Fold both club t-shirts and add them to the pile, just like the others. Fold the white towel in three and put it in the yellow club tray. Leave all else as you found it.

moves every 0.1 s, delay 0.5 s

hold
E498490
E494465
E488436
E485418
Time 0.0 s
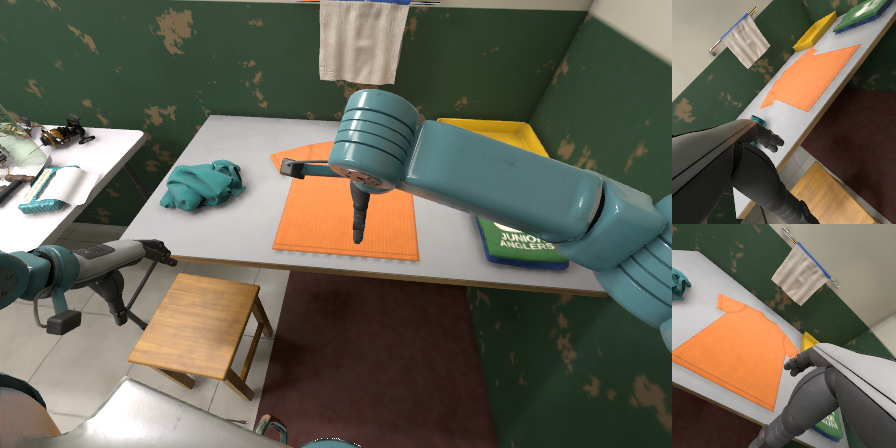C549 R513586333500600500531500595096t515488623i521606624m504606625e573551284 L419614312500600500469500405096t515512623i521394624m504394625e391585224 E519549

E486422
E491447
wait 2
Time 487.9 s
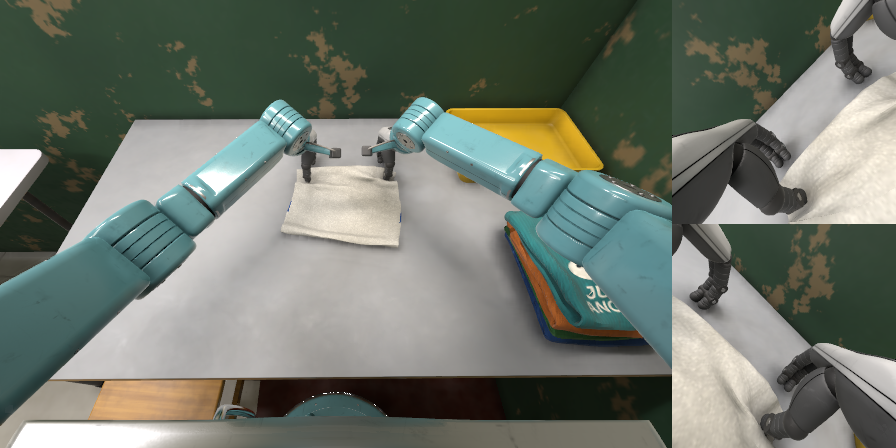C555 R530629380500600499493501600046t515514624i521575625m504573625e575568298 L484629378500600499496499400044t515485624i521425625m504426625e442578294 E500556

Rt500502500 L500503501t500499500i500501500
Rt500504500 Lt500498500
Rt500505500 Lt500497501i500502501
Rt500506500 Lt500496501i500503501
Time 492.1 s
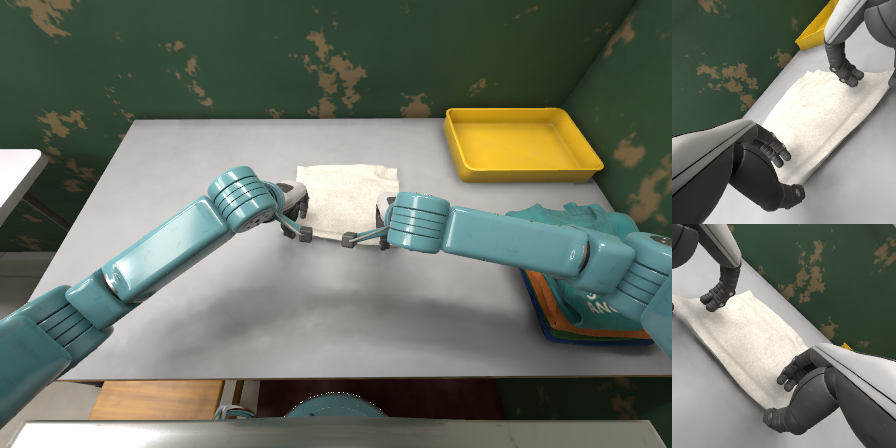C555 R524625329500600500506500600037t515521624i521573625m504573625e594578284 L480625335500600499475499403037t515479624i521427625m504427625e414593272 E500556

R500509499504500499500 L500510498507500498500
R500509499504500500500 L500509499506500499500
R500507500 L499507500
R500506500 L499506500
L499505500
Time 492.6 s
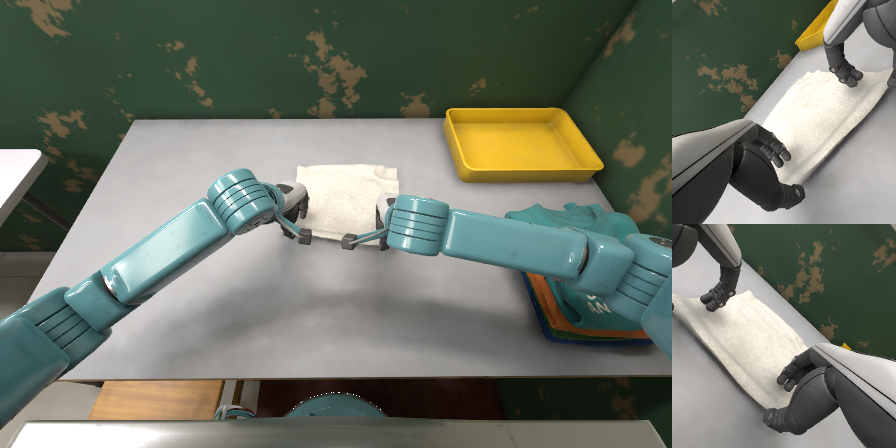C556 R524626329500600502506498600037t515521624i521573625m504573625e594579284 L480625335500600501474501403037t515479624i521427625m504427625e414593271 E500556

R501505500
R501504500 L499504501
L499503501
Rt501500500 Lt500500501
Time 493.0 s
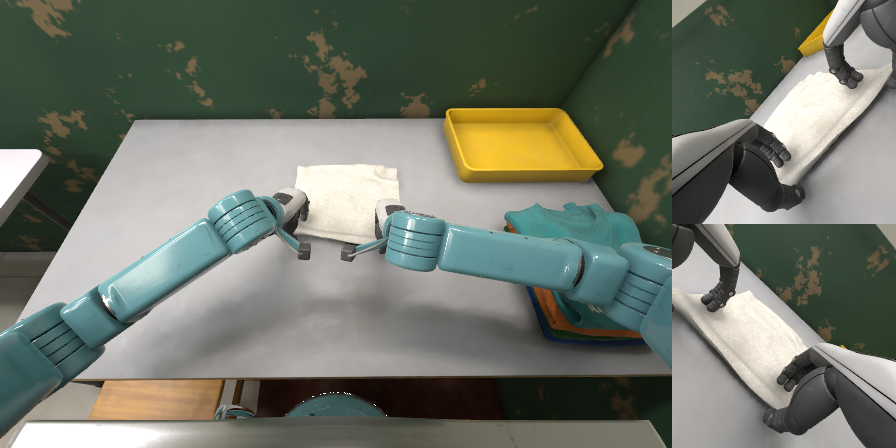C555 R524628329500600507506493600037t515521624i521573625m504573625e594581283 L480628336502600510474510404037t515479624i521427625m504427625e412595268 E500556

R501503501 Lm500499500
Rt501505500i500497500m500498500 L500503501t500496500i500503500m500501500
R501503502t501510498i500494499m500497499 L500503502t501490498i500507499m500503500
R501503503t502518496i499489497m500494498 Lt501483496i500511498m500506499
Rt502517496i499490498m500494499 L500503503t501484496i500510498m500506499
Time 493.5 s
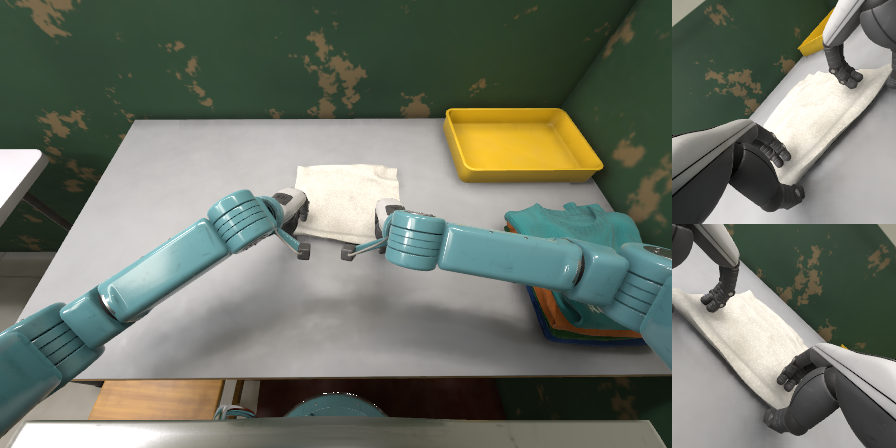C555 R524628329500600507506493600037t515521624i521573625m504573625e594581283 L480628335502600509474509404037t515479624i521427625m504427625e412595268 E500556

R500502502t501515496i500490498m500494499 Lt501486497i500509498m500506499
R500501502t501511497i500492498m500494499 L501500502t500494499i500505499
R500502502i500494499 L501501502m500504500
R500503502t500503500m500496500 L501501503m500503500
R500503502t499501500i500498500 L500502502t500501501
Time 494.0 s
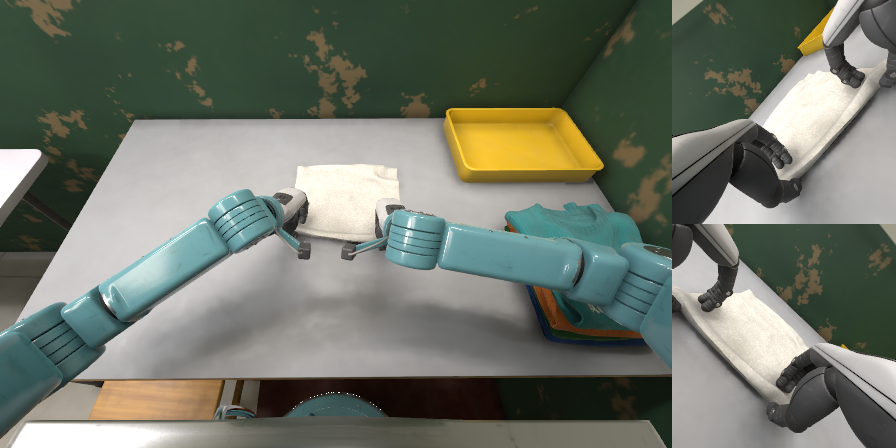C556 R524629330500600507506493600015t516535621i520563623m504568624e594581282 L480629336502600509474509404016t516465622i521437624m504432624e413595267 E500556

R500504502t499500501 L500502502i500501501m500502500
R500504502t499500501i500499501 L500502502
Rm500499501 L500503503t500496499i500503500m500503500
R501504502
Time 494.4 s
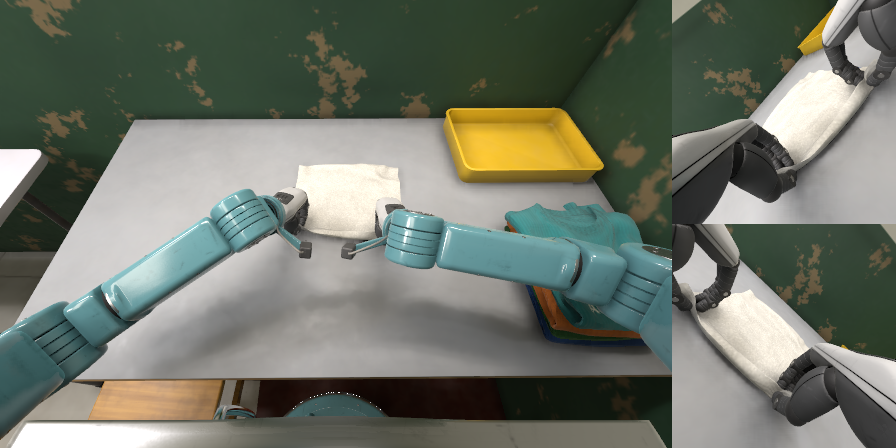C555 R524629331500600507506493600003t517543620i521557622m504562623e594581282 L480629336502600509474509404005t516460621i521442623m504436624e413595268 E500556

Rt500504499i500497499m500497500 L500503502t500493498i500504499m500503499
R501505502t500504499 L501503502m500503499
R501504502t500507498i500495498m500497499 L501503503t500490497i500506498m500504499
R501504502t500509497i500494498m500497499 Lt500488496i499507497m500505499
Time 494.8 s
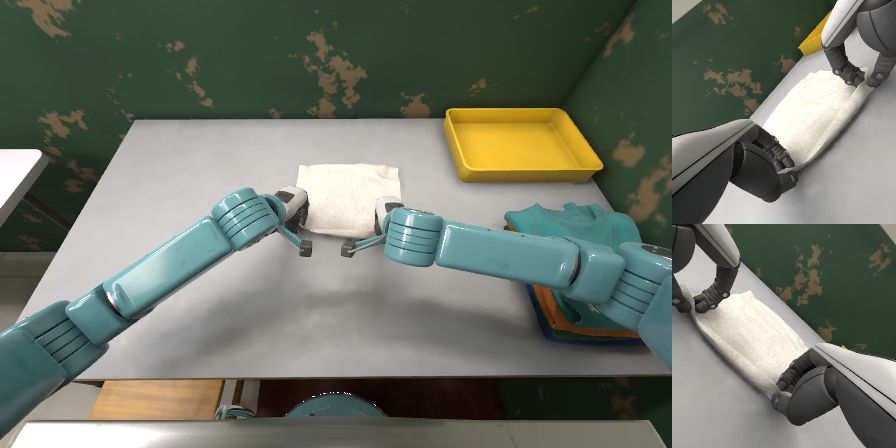C555 R524629332500600508506492600002t516541621i521556623m504561623e593581283 L481629337502600510474510404005t517461622i521443624m504438624e413595268 E500556

R501504503t501513495i500491497m500496499 L500504502t501484493i499510496m500506498
Rt501515494i499489496m500495499 Li499511496
Rt501517493i499488495m500495498 L499503501t501483492i500512495m500505498
R501504501t501518492i499487495m500495498 L499503501m501505498
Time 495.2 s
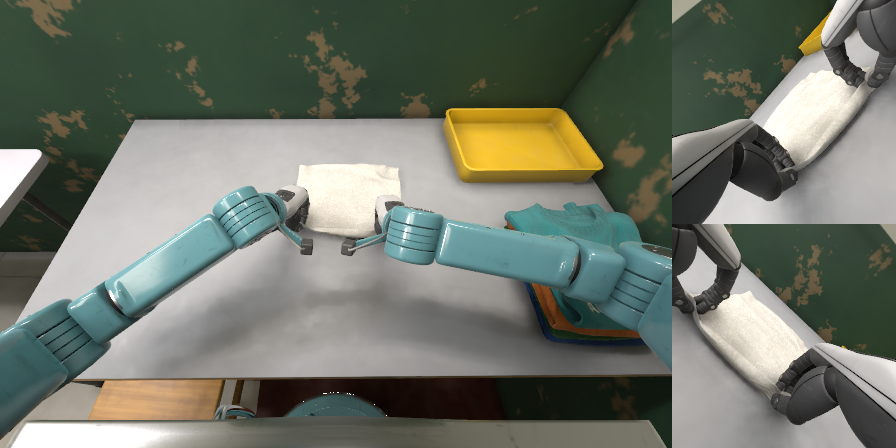C555 R524629332500600507506493600001t517542621i521556623m504558624e593581283 L481629338502600510474510404001t517459621i521445623m504441623e414595269 E500556

Ri500486495 Lt501482492i500513495m501505498
R501503501m500495498 L500504500i499513495
Rt502519492 Lm500505499
Ri499486494m501495498
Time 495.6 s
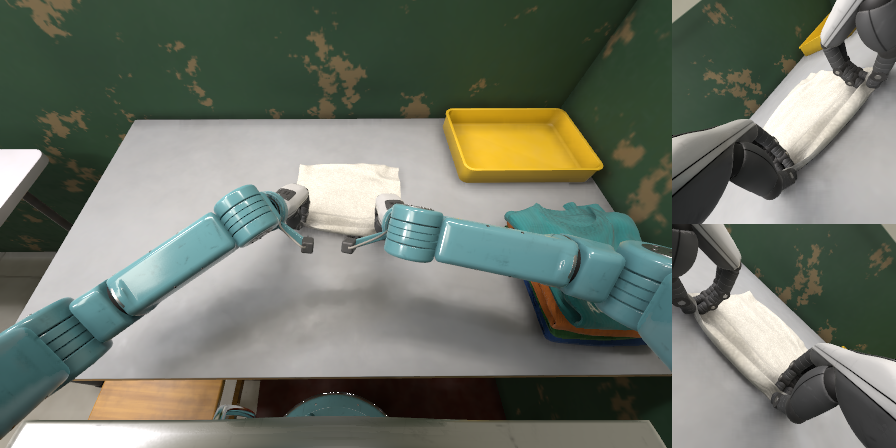C555 R524629333500600507506493600000t517542621i520556624m504556623e593581283 L481629339502599510474510404000t517458621i520445623m504443623e414595269 E500556

R500504500 Lt501481492i499513495
Rt501520491i498485494m501495498 L499504500i499514494m500505498
hold
Lt501480491i498515494m500505498
R501504500i499484493m500495498
hold
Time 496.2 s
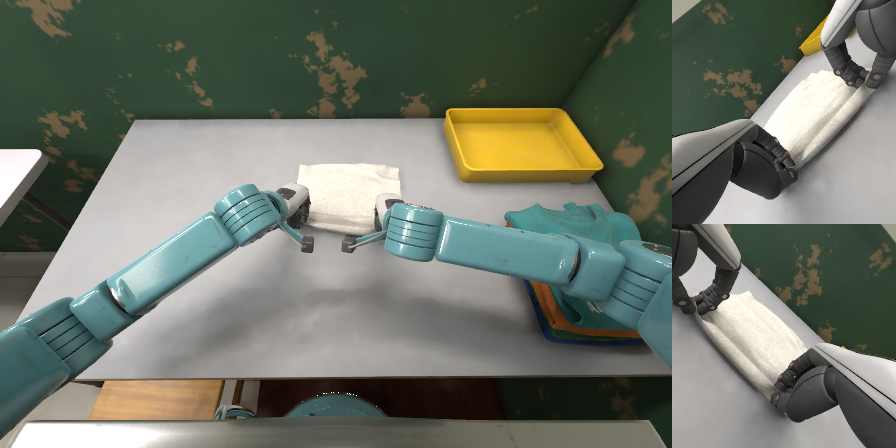C555 R524629333500600507506493600000t517542622i522556624m504554623e593580283 L481629339502599510474510404000t517458622i521445624m504445623e414595269 E500556

Lm500505498
hold
R501503500m500495498
R501501500 L499502500498499500500t501479490i499516493
R501498500498500499500 L499498500
R501492501497500500500 L499493500497499501500
R499486501497500500500m500495498 L500486501495500502500
R499481502496499500500 L501480503494500502500
R499477503496499500500t502521491 L501477503494499501500
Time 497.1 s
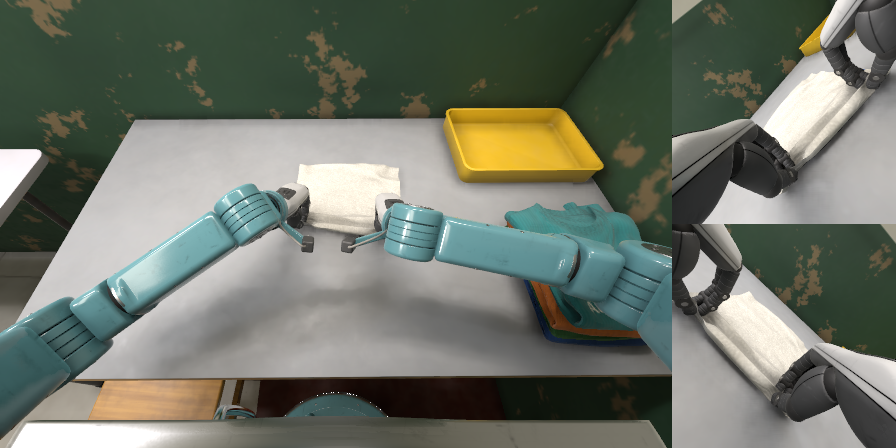C555 R524629333500600507506493600000t516543622i519556625m504554623e593580283 L481629339503599510474510404000t517458622i520446624m504447623e414595269 E500556

R499475504499499500500m501495498 L501476503498499500500
R499476504502499500500 L500476503502499500500
R500475506503499500500i501483493m501494497e502488507 L500476504503499500500
R501476507503499500500t502521490e502487508 L500475506503499500500
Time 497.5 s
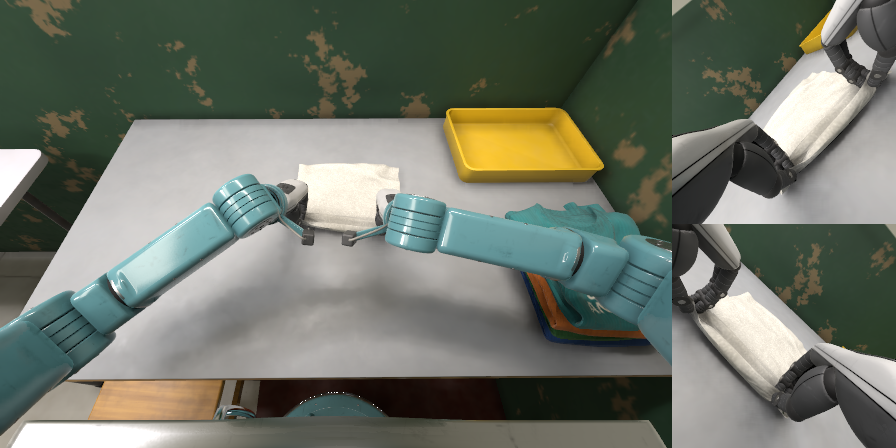C555 R524626333500600504506496600000t516543622i519556625m504554623e593579284 L481626339501600505475505403000t516458622i518445624m504447623e415594272 E500556

R501476508504499499500 L500476507503499500500
R500476508504499499500 L500476507504498501500
R500476509504499500500m500493497 L501476507504498500500
R501477510503499500500 L501477508504499500500
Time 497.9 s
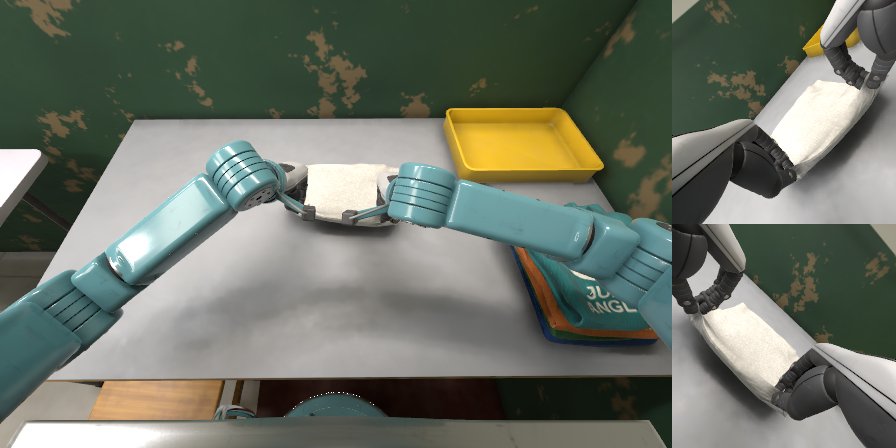C555 R524614335500600503504497600000t516543623i519556625m504554624e593574288 L481614340500600503476503403000t516458622i518445624m504447623e417590278 E500556

R501477510503499500500 L500478508504499500500
R500478510504498500500 L500478508504499500500
R500478511504498500500 L500478509503498500500e502488510
R501478512504498500500 L500478510503498500500
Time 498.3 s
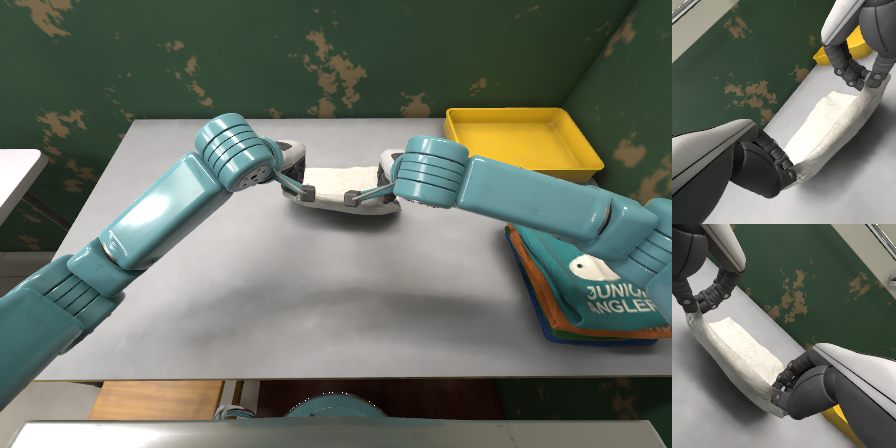C556 R524605338501600508502492600000t517543623i523555625m505554624e593570290 L481605343500600507478507403000t516458622i518445624m504447623e418587281 E500556

R501479513504498500500 L500478510504499500500
R501479513503499499500 L500479510504499500500
R500478513503499500500 L500479511504498499500
R500479514504498500500e500487506 L500479512504498499500
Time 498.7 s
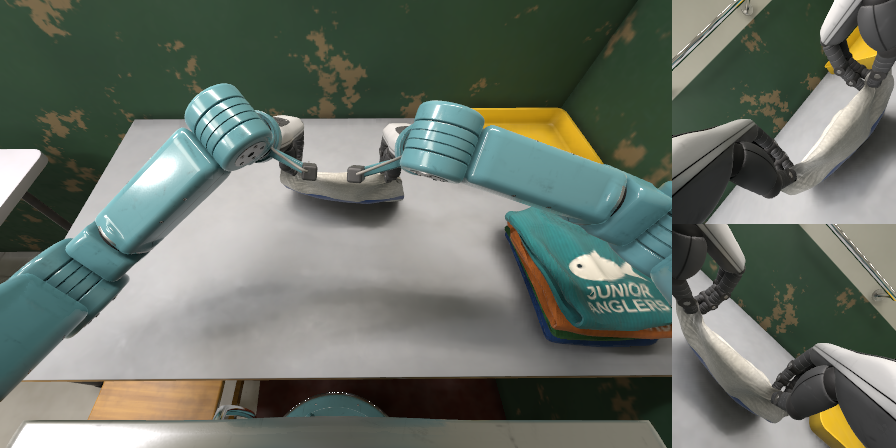C556 R524595342501599513500487599000t517543623i523555625m504553624e593566292 L481595347500599513480513403000t516458622i518446624m504448623e420584285 E500556

R501479514504498500500e501486505 L501479511504498500500
R501479514504498499500 L501479511503498500500
R500479513504498500500 L501479511504498500500
R500479513504499500500 L500480511504499500500
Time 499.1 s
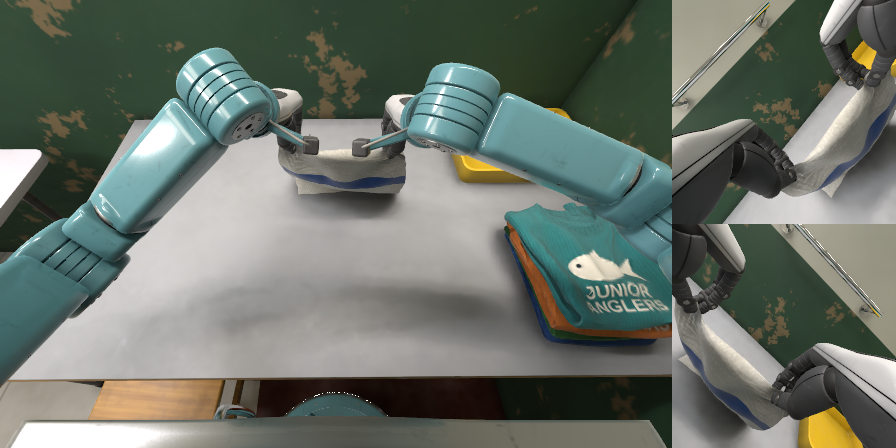C556 R524584349501598519498481598000t517543623i523555625m504553624e593561295 L481585352500598519482518403000t516458622i518446624m504448623e422579290 E500556

R501480514504499499500 L500479511504499499500
R500479514504498499500 L500479511504498499500
R500480513504498500500 L500480511504498500500
R500481512504498500500 L500481510504498500500
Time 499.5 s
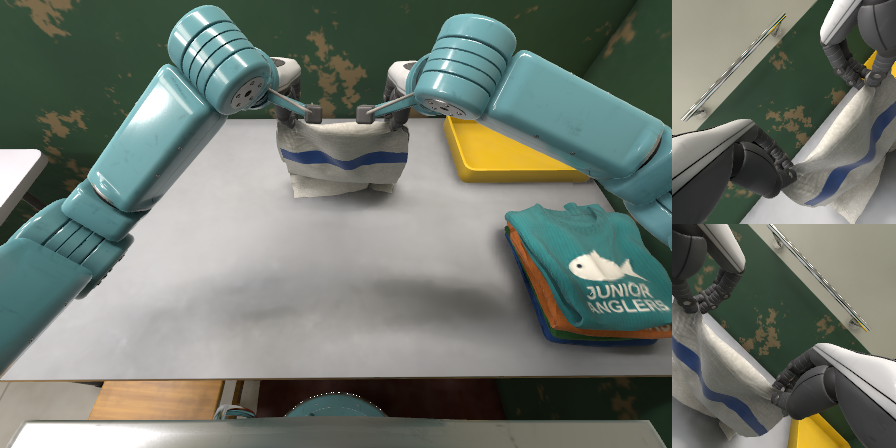C556 R525576354501597524495476597000t517543623i523555625m504553624e593556297 L482576356500597523485523404000t516458622i518446624m504448623e424575293 E500556

R500485511 L501484508503499499500
R500488509502499500500 L501488507502499499500
R501492505502499500500 L500492505
R501495503 L500495503501500500500
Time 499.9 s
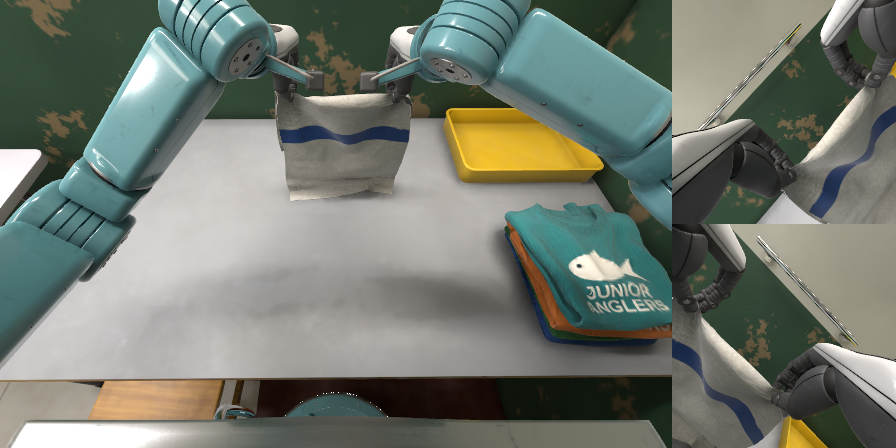C556 R525567360501596529492471595000t517543623i523555625m504553624e592552298 L482567361500596529487528405000t516458622i518446624m504448623e426571296 E500556

R500498502501500500500 L500498501501500500500
hold
R500500500
hold
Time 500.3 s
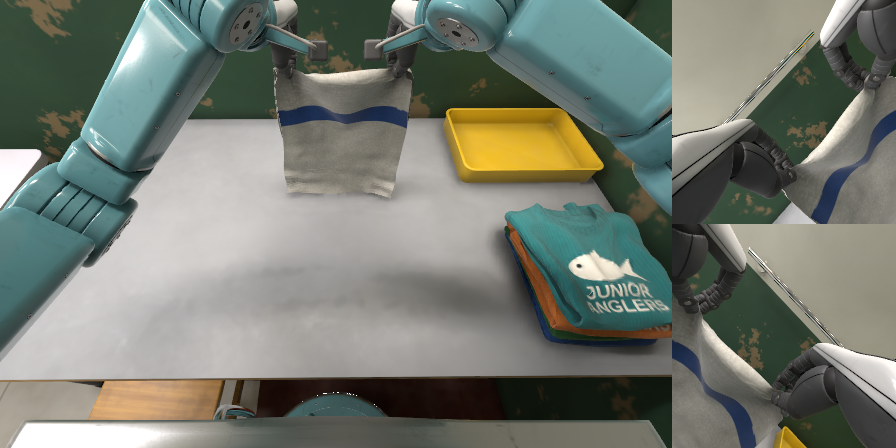C555 R525560365500594533490467594000t517543623i523555625m504553624e591549300 L482560365500595533490532406000t516458622i518446624m504448623e428567298 E500556

hold
hold
hold
hold
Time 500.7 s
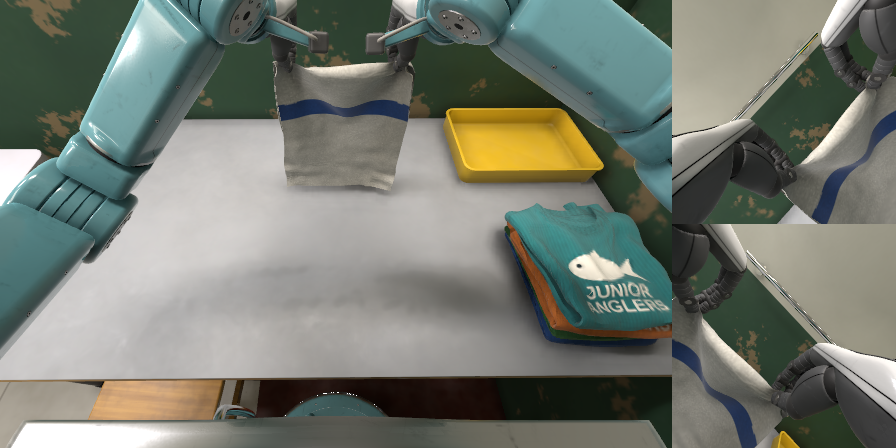C556 R525559366500594534490466593000t517543623i523555625m504553624e590549300 L482559366500594534490534406000t516458622i518446624m504448623e428566299 E500556

hold
hold
hold
hold
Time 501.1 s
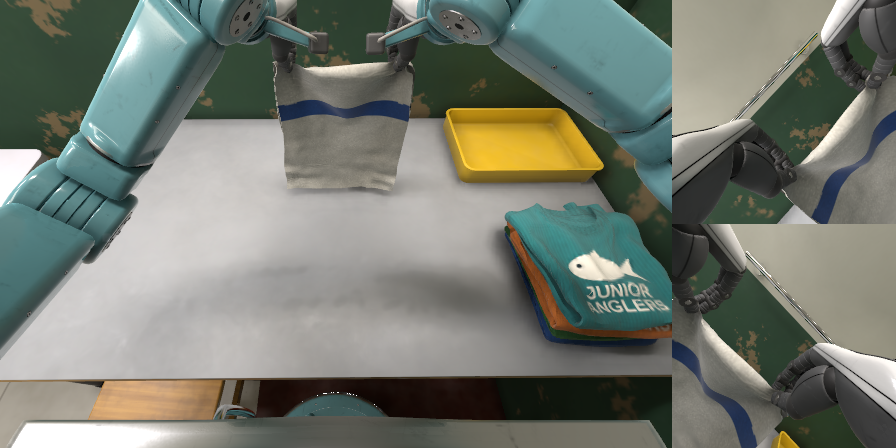C555 R525559366500594534490466593000t517543623i523555625m504553624e590549300 L482559366500594534490534406000t516458622i518446624m504448623e428566299 E500556

hold
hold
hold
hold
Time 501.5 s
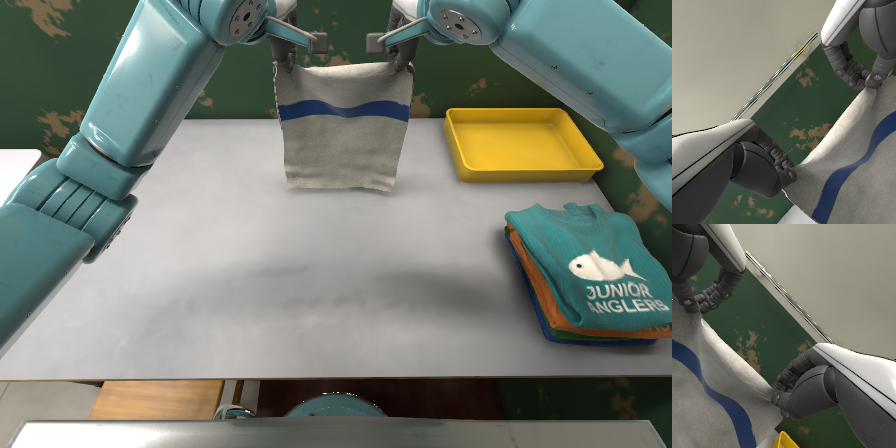C555 R525559366500594534490466593000t517543623i523555625m504553624e590549300 L482559366500594534490534406000t516458622i518446624m504448623e428566299 E500556

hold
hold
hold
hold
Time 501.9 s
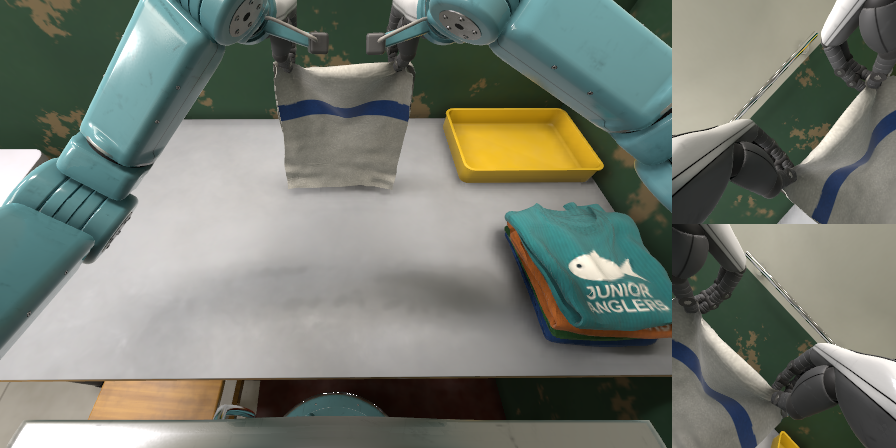C555 R525559366500594534490466593000t517543623i523555625m504553624e591549300 L482559366500594534490534406000t516458622i518446624m504448623e428566299 E500556

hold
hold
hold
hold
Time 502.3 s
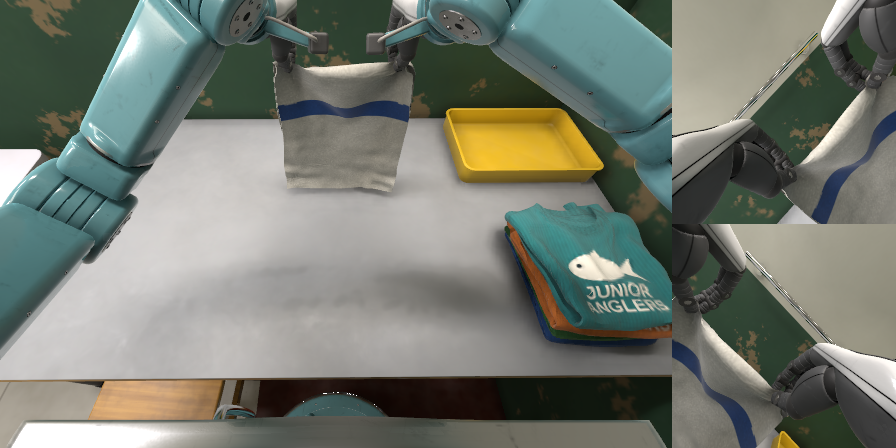C555 R525559366500594534490466593000t517543623i523555625m504553624e591549300 L482559366500594534490534406000t516458622i518446624m504448623e428566299 E500556

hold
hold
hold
R500501498 L500501498
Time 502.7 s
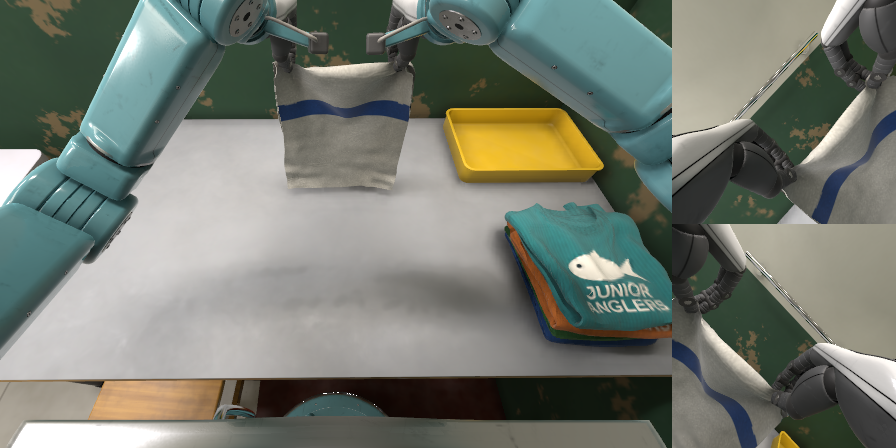C555 R525559366500594534490466593000t517543623i523555625m504553624e590549300 L482559366500594534490534406000t516458622i518446624m504448623e428566299 E500556

R500502495 L500502495
R500503491499500500500 L500503490
R500504487 L500505487499500500500
R500507483499500500500e506501497 L500507483
R500509480498500500500 L501508480499500500500
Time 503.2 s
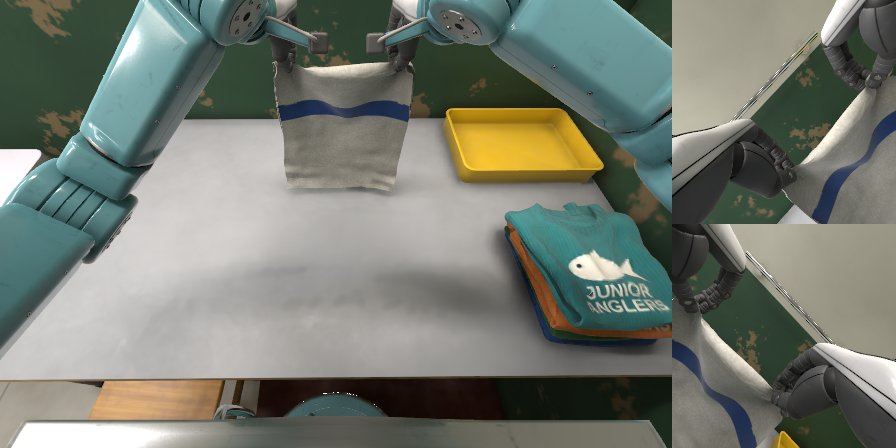C555 R525559366500594534490466593000t517543623i523555625m504553624e590549300 L482559366500594534490534406000t516458622i518446624m504448623e428566299 E500556

R501509480 L501509479498500500500e495506496
R500510480497500500500 L501510480497500500500
R500512480496500499500 L500512481497500500500
R500512480497500500500 L500512481497500501500
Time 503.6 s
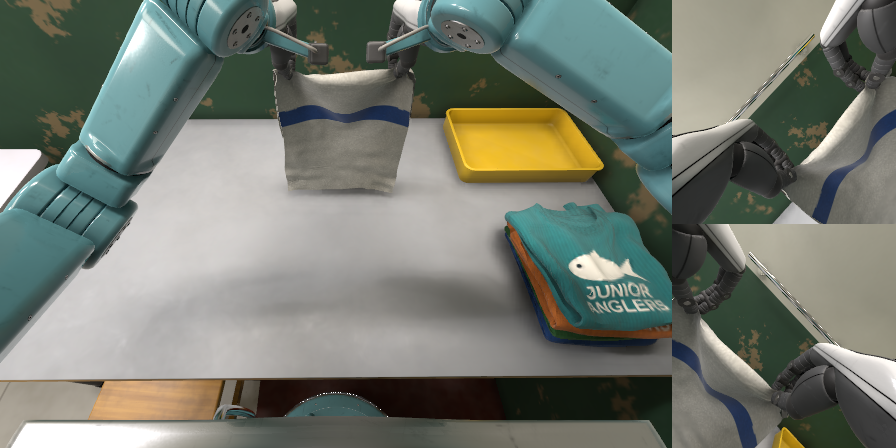C555 R525560362500594534490467594000t517543623i523555625m504553624e592550299 L482561362500594533490533406000t516458622i518446624m504448623e427568298 E500556

R500513481497500500500 L500513481497500501500
R500513482497500500500 L500513481497500500500
R499514482497500500500 L500514482496500500500
R500514482497500500500 L500514483496500500500
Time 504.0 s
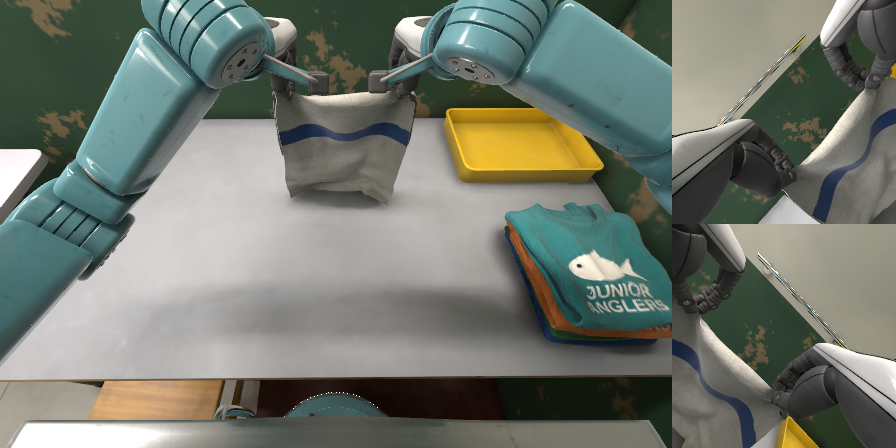C555 R525564354500595531490469595000t516543623i523555625m504553624e594551297 L482564353500595531490531405000t516458622i518446624m504448623e425571296 E500556

R500515483497500500500 L500515483497500500500
R500515483497500500500 L500515483497500500500
R500516483497500500500e503505496 L500516483497500500500
R500516483496500499500 L500516483497500500500
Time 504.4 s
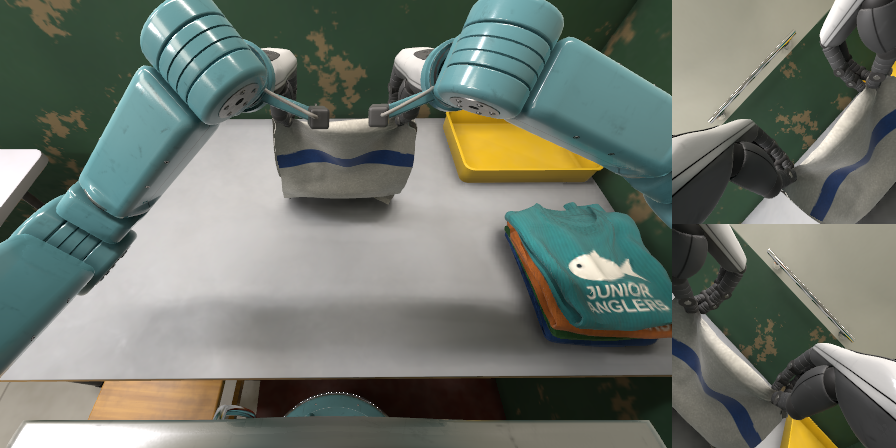C555 R525570345500596527490473596000t516543623i523555625m504553624e596555296 L482570345500596527490527404000t516458622i518446624m504448623e424575293 E500556

R500516484496500499500 L500516483497500500500
R500516484496500500500 L500516484496500500500
R500516484496500500500 L500516484495500500500
R500516484495500500500 L501516483495500500500
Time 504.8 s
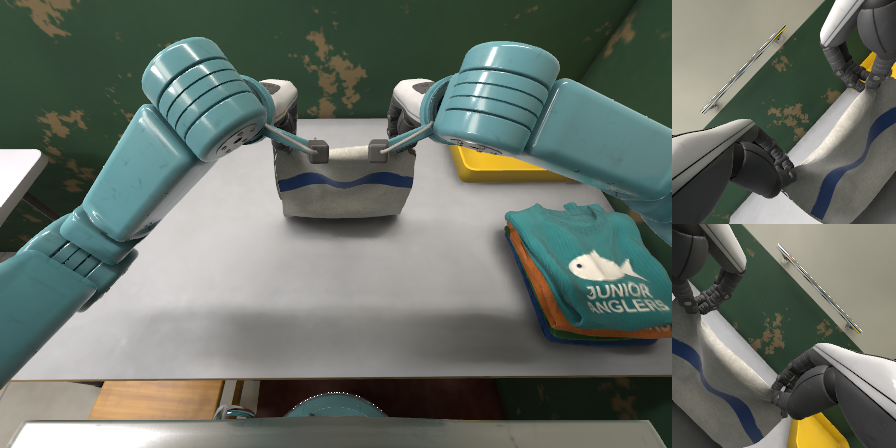C555 R525576337500597523490477597000t516543623i523555625m504553624e597558294 L482576337500597523490523403000t516458622i518446624m504448623e423580290 E500556

R500516484495500500500 L500517484495500500500
R500517484495500500500 L500516484496500500500
R500516484496500500500 L500516484496500501500e496506492
R500516485496500500500 L500516485495500501500
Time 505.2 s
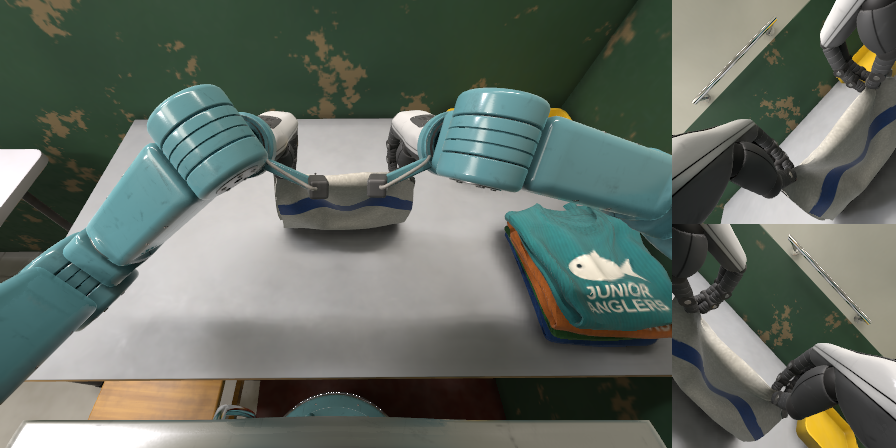C555 R525583330500598518490482598000t516543623i523555625m504553624e598561292 L482583330500598518490518402000t516458622i518446624m504448623e422584285 E500556

R500514487496500500500 L500514487496500500500m501504498
R500512489497500500500 L500512490497500500500
R500508492498500500500 L500508493498500500500
R500505496 L500505495
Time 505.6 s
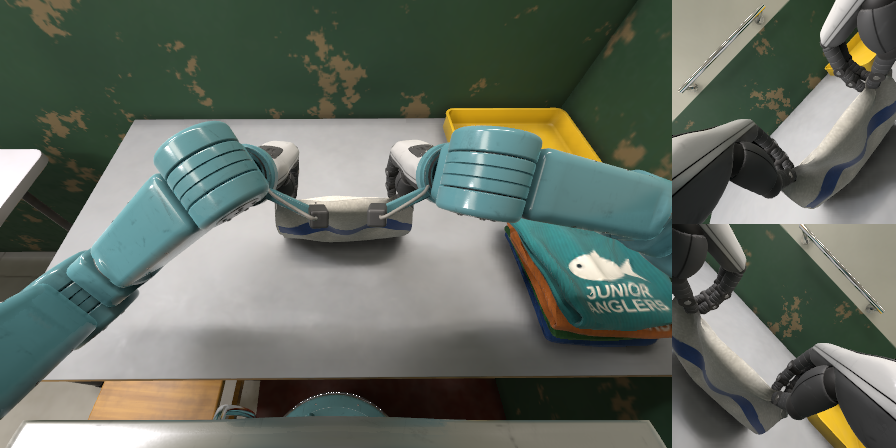C555 R525591322500599510490490599000t516543623i523555625m504553624e598566289 L482591322500599511490511401000t516458622i518446624m504448623e421589280 E500556

R500502498499500500500 L500502498499500500500
hold
hold
L500500500
